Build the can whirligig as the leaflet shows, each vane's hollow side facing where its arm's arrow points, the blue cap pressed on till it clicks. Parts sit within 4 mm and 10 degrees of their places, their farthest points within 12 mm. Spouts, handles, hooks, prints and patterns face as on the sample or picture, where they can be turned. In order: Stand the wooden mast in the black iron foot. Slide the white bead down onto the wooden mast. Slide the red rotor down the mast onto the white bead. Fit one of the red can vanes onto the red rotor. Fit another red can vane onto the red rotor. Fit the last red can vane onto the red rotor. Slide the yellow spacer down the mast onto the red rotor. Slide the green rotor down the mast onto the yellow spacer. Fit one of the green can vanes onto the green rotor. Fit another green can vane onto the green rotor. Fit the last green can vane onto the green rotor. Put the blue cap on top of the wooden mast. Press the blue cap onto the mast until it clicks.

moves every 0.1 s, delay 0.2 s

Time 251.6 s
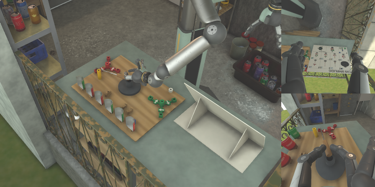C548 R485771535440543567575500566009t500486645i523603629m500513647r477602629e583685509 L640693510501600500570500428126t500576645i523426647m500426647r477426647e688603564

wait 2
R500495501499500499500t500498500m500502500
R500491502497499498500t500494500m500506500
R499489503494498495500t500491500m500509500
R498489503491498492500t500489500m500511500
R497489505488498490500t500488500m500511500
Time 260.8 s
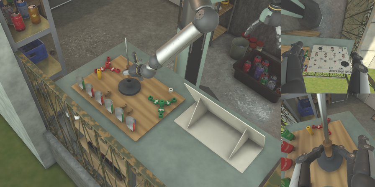C548 R486766535457558569585501552016t500482644i523585642m500516646r477579644e569664501 L640693510501600500570500428126t500576645i523426647m500426647r477426647e688603565

R501507502e499513502
R501507502e499511502
R500505501e497509501
R500503501500500499500e497506501
hold
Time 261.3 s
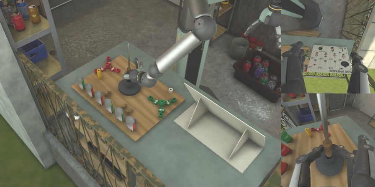C548 R486770535456550575586501550016t500482644i523585642m500516646r477579644e569674503 L640693510501600500570500428126t500576645i523426647m500426647r477426647e688603565

hold
hold
R501498501
hold
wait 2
R499500501
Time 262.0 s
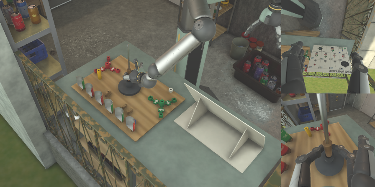C548 R486772535457551575587500550016t500482644i523585642m500516646r477579644e569676503 L640693510501600500570500428126t500576645i523426647m500426647r477426647e688602564

R499502500
R499502500e498507501
R499500499e501508502
R501499499
R503500500
R503500501
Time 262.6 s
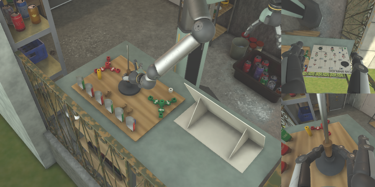C548 R485773534457551575587500550016t500482644i523585642m500516646r477579644e569678503 L640693510501600500570500428126t500576645i523426647m500426647r477426647e688603565

R503499502
R502499503
R500500504
R499500504
R498499502
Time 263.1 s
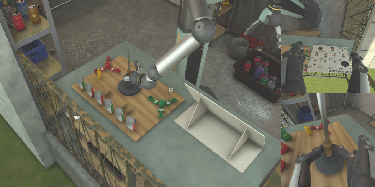C548 R486773534457551575587500550016t500482644i523585642m500516646r477579644e569678504 L640693510501600500570500428126t500576645i523426647m500426647r477426647e688602565

R498499500
R499500499
R501500499
R502499499
R503500500
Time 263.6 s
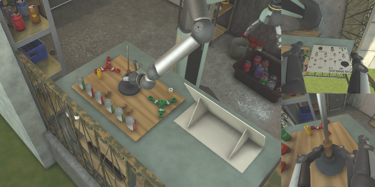C548 R485774534457551575587500550016t500482644i523585642m500516646r477579644e568679504 L640693510501600500570500428126t500576645i523426647m500426647r477426647e688603565

R503500502
R502500503
R501500504
R499500504
R498500503
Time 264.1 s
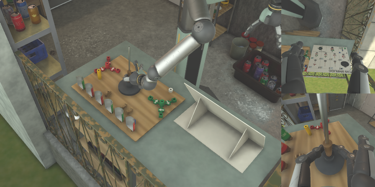C548 R486774534457550575587500550016t500482644i523585642m500516646r477579644e569679504 L640693510501600500570500428126t500576645i523426647m500426647r477426647e688603565

R499501501
R500501500
R501502500
R501502500
hold
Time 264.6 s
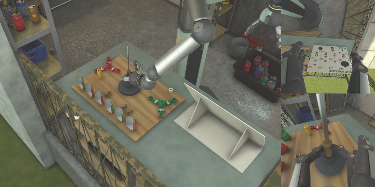C548 R486774534457550575587500550016t500482644i523585642m500516646r477579644e568679504 L640693510501600500570500428126t500576645i523426647m500426647r477426647e688603565

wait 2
R501503501
hold
R501504501
R500505501
hold
R501505501
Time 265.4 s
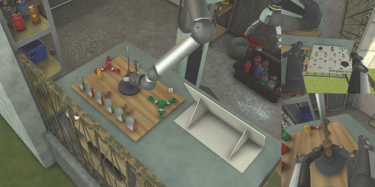C548 R486775534457550575587500550016t500482644i523585642m500516646r477579644e568680504 L640693510501600500570500428126t500576645i523426647m500426647r477426647e688603564

hold
hold
R501505501498500499500
R501505502497500499500
R500504502497500497500
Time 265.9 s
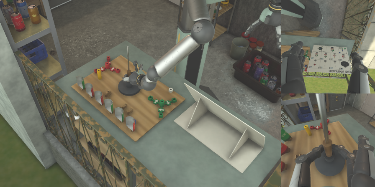C548 R486775534457550575587500550016t500482644i523585642m500516646r477579644e568680504 L640693510501600500570500428126t500576645i523426647m500426647r477426647e688603564

R499504501499500495500
R498505499502500496500
R500505498504499499500
R502505498504499502500
R504505498503500504500
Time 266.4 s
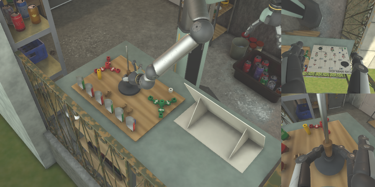C548 R485775534459553574587498550016t500482644i523585642m500516646r477579644e566679503 L640693510501600500570500428126t500576645i523426647m500426647r477426647e688603564

R504505500500500504500
R504504501497500504500
R503504503495500503500
R502504504494499501500
R500503504494499497500
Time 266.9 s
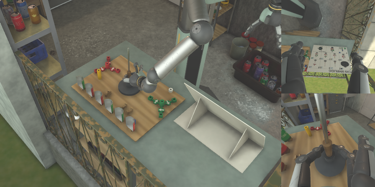C548 R486775534456547576587501549016t500482644i523585642m500516646r477579644e567681504 L640693510501600500570500428126t500576645i523426647m500426647r477426647e688603564

R499504503496500495500e499499500
R498504502499500494500e495504501
R497504501502500494500e492506501
R498504500503500497500
R500504499504500500500
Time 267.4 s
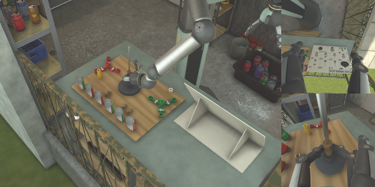C548 R486775534457553573587501550016t500482644i523585642m500516646r477579644e569680504 L640693510501600500570500428126t500576645i523426647m500426647r477426647e688602564

R502504499502499502500
R502504500499499502500
R502504501498500501500
R502504501
hold
